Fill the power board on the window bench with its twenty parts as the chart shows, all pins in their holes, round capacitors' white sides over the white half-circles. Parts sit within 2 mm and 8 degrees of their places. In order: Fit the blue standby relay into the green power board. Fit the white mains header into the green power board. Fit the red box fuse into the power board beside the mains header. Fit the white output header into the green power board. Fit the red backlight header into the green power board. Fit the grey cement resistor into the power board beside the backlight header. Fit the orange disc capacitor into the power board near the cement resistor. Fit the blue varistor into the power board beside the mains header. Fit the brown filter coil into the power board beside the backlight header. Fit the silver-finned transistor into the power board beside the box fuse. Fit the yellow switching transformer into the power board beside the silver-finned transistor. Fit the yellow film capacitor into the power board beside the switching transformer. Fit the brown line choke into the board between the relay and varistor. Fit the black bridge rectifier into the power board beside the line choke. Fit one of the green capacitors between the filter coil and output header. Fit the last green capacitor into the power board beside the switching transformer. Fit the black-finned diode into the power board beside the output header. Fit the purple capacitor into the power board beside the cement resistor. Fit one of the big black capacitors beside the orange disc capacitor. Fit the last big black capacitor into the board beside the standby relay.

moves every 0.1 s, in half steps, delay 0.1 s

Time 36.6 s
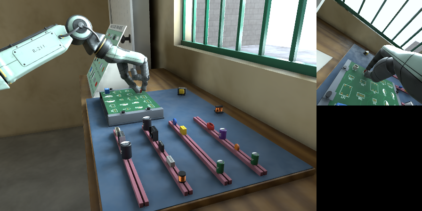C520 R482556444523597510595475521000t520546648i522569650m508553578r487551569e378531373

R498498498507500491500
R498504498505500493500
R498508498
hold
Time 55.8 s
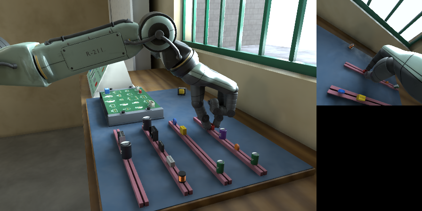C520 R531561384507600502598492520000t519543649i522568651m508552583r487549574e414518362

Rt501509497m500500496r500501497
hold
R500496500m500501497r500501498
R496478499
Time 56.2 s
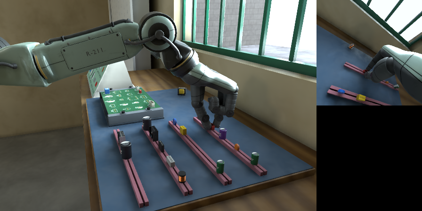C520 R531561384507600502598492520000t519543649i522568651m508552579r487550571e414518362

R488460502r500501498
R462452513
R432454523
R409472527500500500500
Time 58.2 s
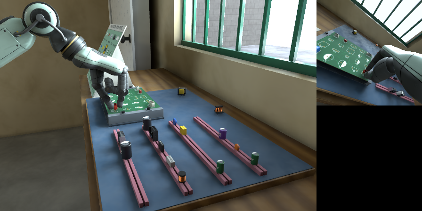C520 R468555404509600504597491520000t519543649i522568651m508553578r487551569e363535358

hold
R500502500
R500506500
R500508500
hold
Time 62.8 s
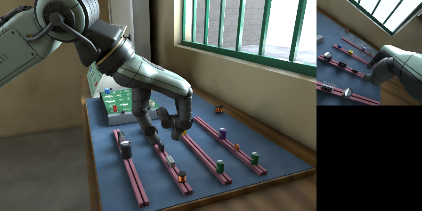C520 R504554348507600503598492520010t519536649i521577650m508552589r487548580e392529350

R510528485
R501518496
hold
R500500500
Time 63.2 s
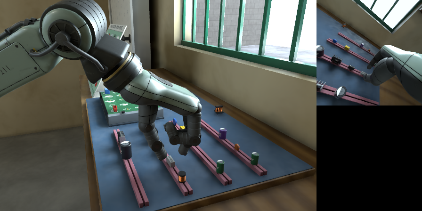C520 R505558346507600503598492520010t519536649i521577650m508552589r487548580e391529349

hold
hold
R498506500
R498512500500502500500t500501500i500499500
R498516500
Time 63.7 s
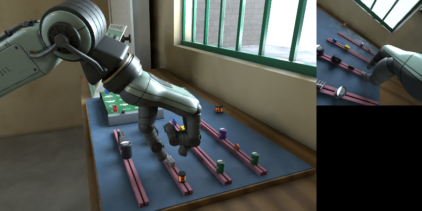C520 R505559346508600503598492520010t519536649i521577650m508552589r487548580e391529349

R500514500t500502500i500498500
R500512500
R500508500t500505499i500495499m500500499r500500498
Rt500501500i500498500m500500501r500500501
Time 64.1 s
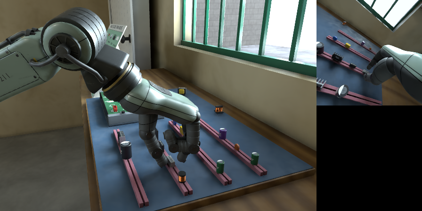C520 R505562346508600503598492519006t519538649i521574650m508552589r487548579e390529349

Ri500499500r500500501
Rt500503499i500497499m500500499r500500499
Rt500500501i500499500m500501500r500501500
Rt500503500i500496500r500500501
Rt500503501m500500501r500500501
Rt500505500i500496500
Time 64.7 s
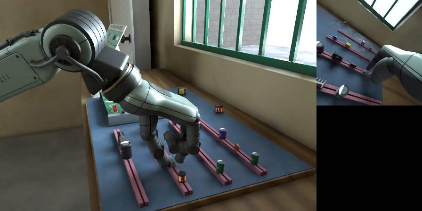C520 R505562346508600503598492519001t520541649i521569650m508553589r487549580e390529349

Rt500505500i501496500
Rt500501499i500499500
Rt500504498i500496498m500500499r500500499
Rt501507498i501494498m500499496r500500496
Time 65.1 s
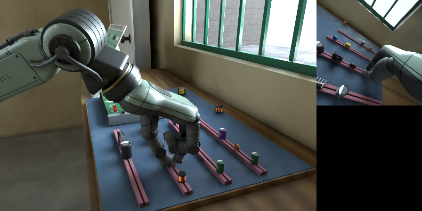C520 R505562346508600503598492519000t519543649i522568650m508552590r487549580e390529349

hold
Rm500500496r500500496
Rm500500496r500500497
Rm500500496r500500497
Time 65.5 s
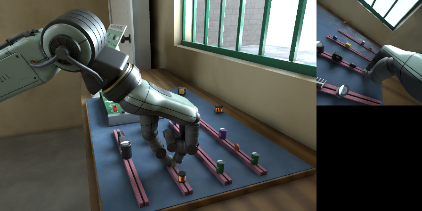C520 R505562346508600503598492519000t520544649i522568650m508552584r487549575e390529349

Rm500500496r500500497
Rm500500496r500501497
R500496502
R499478504m500501498r500501498
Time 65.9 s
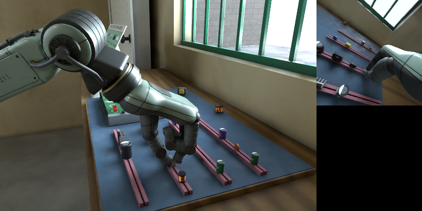C520 R505561346508600503598492519000t520544649i522568650m508552579r487550571e390529350

R495456509
R481444532m500501499r500501498
R466444558500500498500
R453462578502498498500
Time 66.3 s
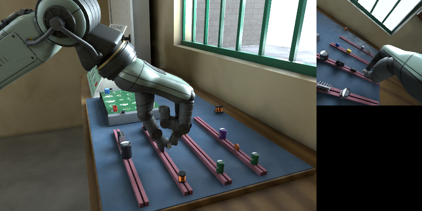C520 R501550353509600503598491519000t520544649i522568650m508553578r487551569e389530352

R445484591
R442496595502498500500
R442500595502498498500
R444500595
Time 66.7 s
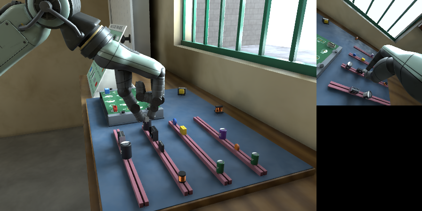C520 R488548373510599504597489520000t520544649i522568650m508553578r487551569e377533357

R444500595504500499500
R442500595
R442502595502498500500
R444502593502498498500
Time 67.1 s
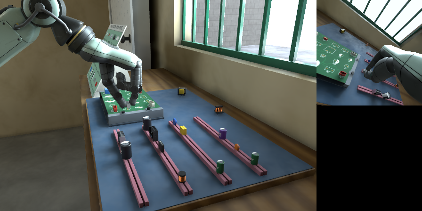C520 R476548394511599505597488520000t520544649i522568650m508553578r487551569e368534359

R447504589504498499500
R453510578
R461518563502498500500
R477528537
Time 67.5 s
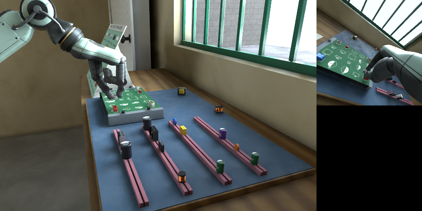C520 R465550412512599506597487521000t520544649i522568650m508553578r487551569e363535358

R492532513
R500520500
R500506498
hold
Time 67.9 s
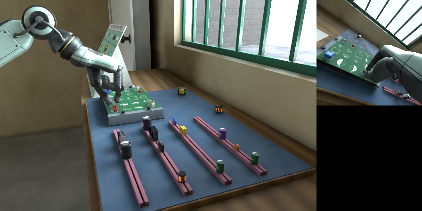C520 R464555413512599507597487521000t520544649i522568650m508553578r487551569e361535357

R500500500
hold
R500502500
R500504500
R500506500
R500506500
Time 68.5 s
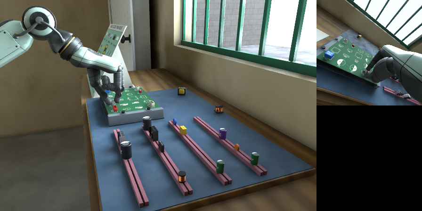C520 R464555413512599507597487521000t520544649i522568650m508553578r487551569e361535357

hold
hold
R500500500
R500498500
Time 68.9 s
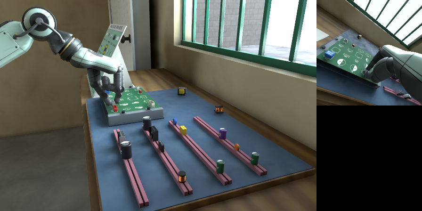C520 R464555413512599507597487521000t520544649i522568650m508553578r487551569e361535357

R500498498504500501500
R500498498508500503500
R500502498506500503500
R500506500
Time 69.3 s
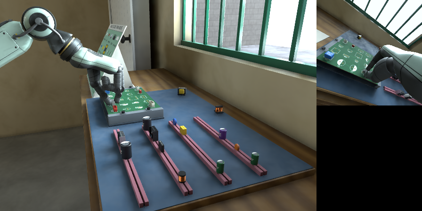C520 R464555413511599510597487521000t520544649i522568650m508553578r487551569e360535357

hold
R500504500
hold
hold
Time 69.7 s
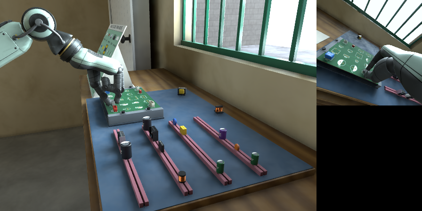C520 R464556413511599510597487521000t520544649i522568650m508553578r487551569e360535357

R500500500
R500498500
R500498500504500503500
R500498498507500505500
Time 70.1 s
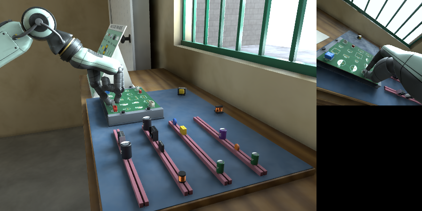C520 R464555413510599511597488521000t520544649i522568650m508553578r487551569e360535357

R500502498505500505500
R500506498
hold
R500502500
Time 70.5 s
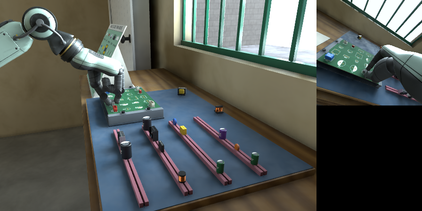C520 R464556413508599514597490520000t520544649i522568650m508553578r487551569e360535357

hold
hold
Rt500503499i500497499
Rt501500500i500499500
Rt500499500i500501500
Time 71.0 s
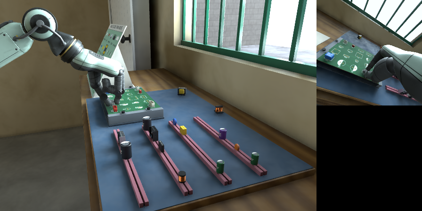C520 R464556413508599514597489520000t520544649i522568650m508553578r487551569e360535357

Ri500501500
Rt500499500i500501500
Rt500499500i500502500
Rt500496500i500504500
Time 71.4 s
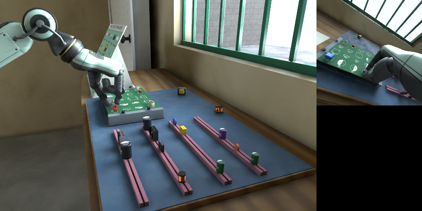C520 R464556413508599514597489520000t520542649i522570650m508553578r487551569e360535357

hold
hold
hold
hold
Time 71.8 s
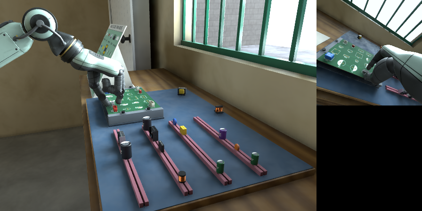C520 R464556413508599514597489520005t520539649i522573650m508553578r487551569e360535357

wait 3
R505480497
R514462490t500498500m500500501r500500501
R542464472i499501500m500501504r500498505
R570480451498502500500t500499500m500501505r500498507
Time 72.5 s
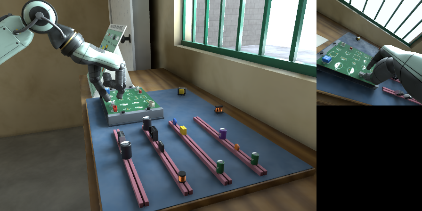C520 R468550410508599514597489520007t520538649i522574650m508553579r487550570e365534359

R585492439496502499500m500501505r500498507
R590496438496502499500m500500503r500500506
R590498436496504499500m499500503r500500504
R590498436496504499500m499500503
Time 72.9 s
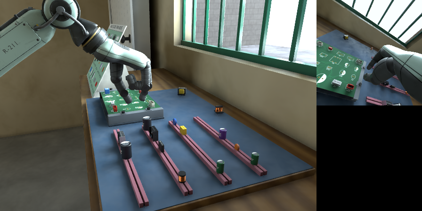C520 R488549396508599511598490519008t520537649i521574651m508554585r487549579e379532361

R590498436496502497500
R590500436494502497500m500500502
R590500436
R590500438496504497500m500499501
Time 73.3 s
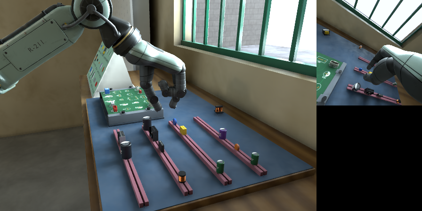C520 R507549382508599509598491518008t520537649i521574651m508554587r487548579e395528359

R590500438494504497500m500499501
R590500438m500499501
R588502438496502497500m500499501
R585506439494504497500
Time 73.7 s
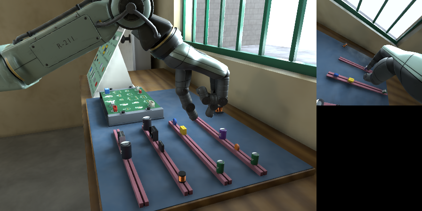C520 R527549368508599506598491516007t520537649i521574651m508553589r487548579e411520355

R574516450m500500501
R558526462
R534532477498502498500
R513530492
